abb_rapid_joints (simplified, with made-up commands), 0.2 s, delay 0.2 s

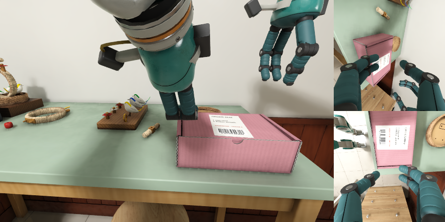R joints 117 63 -91 91 108 -83 52, 530 -190 192, 0 0 -100, 100 -1 0, 42, tips 0 -30 145, 12 29 147, -12 29 147. L joints 122 42 -103 134 32 -82 -52, 468 -5 168, 80 -21 -57, 58 0 82, 46, tips 0 32 145, 12 -31 147, -12 -31 146. Torso joints 442. Base. Head 5 19. Camera 197 7 224, 94 8 -32, 8 -100 0
T_ROB_R: MoveAbsJ [117.1,63.1,-90.8,91.3,107.5,-83.5,51.7], v10, fine, tool0;
T_ROB_R: g_MoveTo 41.7;
T_ROB_R: Set_thumb [0.0,-29.9,145.3];
T_ROB_R: Set_index [11.5,29.0,146.9];
T_ROB_R: Set_middle [-11.5,28.8,146.9];
T_ROB_L: MoveAbsJ [121.6,41.5,-103.5,134.3,32.4,-81.8,-51.5], v10, fine, tool0;
T_ROB_L: g_MoveTo 45.7;
T_ROB_L: Set_thumb [0.0,31.8,145.3];
T_ROB_L: Set_index [11.5,-30.8,146.8];
T_ROB_L: Set_middle [-11.5,-31.1,146.3];
Set_torso [442.3];
Set_base [0.0,0.0,0.0];
Set_head [4.6,19.0];

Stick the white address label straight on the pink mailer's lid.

Stop;
